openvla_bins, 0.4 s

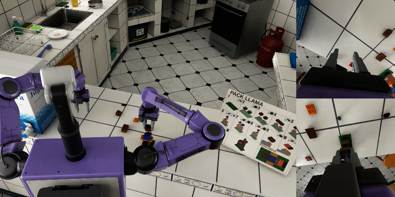R 3 145 1291, -2 76 65, 97 17 -18, 30. L -363 60 1380, -2 76 65, 99 -8 12, 45. Base. Camera 1084, 2 -76 -65

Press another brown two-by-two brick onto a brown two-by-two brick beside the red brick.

128 131 131 128 127 127 0 128 128 128 128 128 128 123 128 128 128
